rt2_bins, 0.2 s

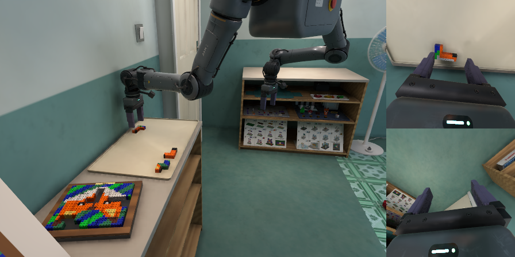R 268 -380 30, 0 0 -100, 0 100 0, 94. L 547 315 58, 0 0 -100, -49 87 1, 73. Base. Camera -404 839 481, 67 -62 -40, -69 -72 -2

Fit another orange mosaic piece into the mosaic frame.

0 128 128 128 128 128 128 0 136 122 124 128 127 134 56 128 128 128
